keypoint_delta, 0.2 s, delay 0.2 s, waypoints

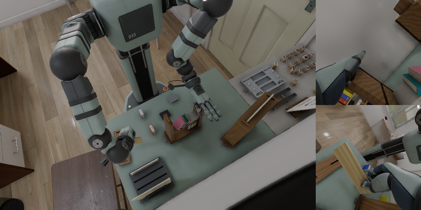R -174 730 213, 21 98 0, -26 6 96, 1, tips 13 34 105, 20 47 106, 5 47 106, -8 31 49. L 126 694 317, 23 88 -41, -40 48 78, 25, tips 47 -87 62, 22 -121 81, 4 -129 85, -15 -121 82. Base. Camera 891, -8 89 46, 100 9 0

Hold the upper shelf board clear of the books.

R501501500499500502502499493t502519492i498491496m499491496r500500500 L501509500497503504501500497t500500500i500500500m500501501r500501501 B500499500
